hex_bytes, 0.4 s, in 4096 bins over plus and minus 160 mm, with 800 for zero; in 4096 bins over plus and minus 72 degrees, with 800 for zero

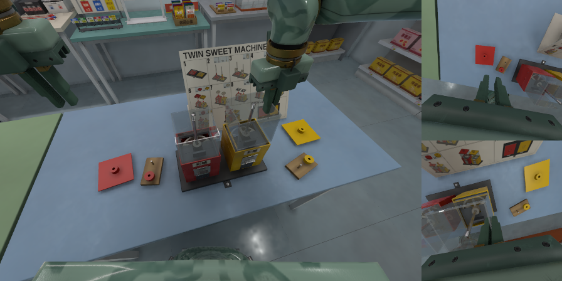R 150 270 302, 8 100 -4, 96 -6 25, 3. L -289 196 243, 0 100 -1, 97 0 25, 14. Base. Head 0 54. Camera 498, 0 81 59, 100 0 0

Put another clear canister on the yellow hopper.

8267E38578148147FFFFF800800800800800800E06800800800800800
